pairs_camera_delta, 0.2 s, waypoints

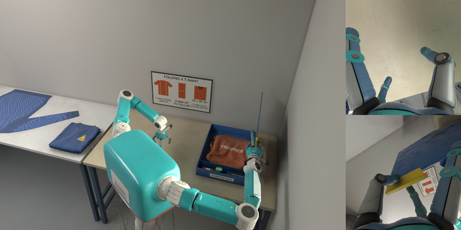R 472 162 1605, 29 -55 79, -91 10 41, 24, tips 0 -18 123, 100 0 105, 0 19 123, -100 0 105. L -79 194 2004, 2 69 73, 100 4 -6, 88, tips 0 53 123, 96 0 108, 0 -48 123, -96 0 108. Base. Camera 1456, -1 -82 -58

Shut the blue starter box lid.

R: position x=-23 y=-3 z=+7 rotation rx=-1.6 ry=+1.7 rz=-3.3 grip=-1 thumb thumb_x=+0 thumb_y=+0 thumb_z=+0 index index_x=+0 index_y=+0 index_z=+0 middle middle_x=+0 middle_y=-1 middle_z=-1 ring ring_x=+0 ring_y=+0 ring_z=+0 | L: position x=+0 y=+0 z=+0 grip=-1 thumb thumb_x=+0 thumb_y=+0 thumb_z=+0 index index_x=+1 index_y=+0 index_z=-1 middle middle_x=+0 middle_y=+0 middle_z=+0 ring ring_x=+0 ring_y=+0 ring_z=+0 | base forward=+0 left=+0 turn_left=+0.0
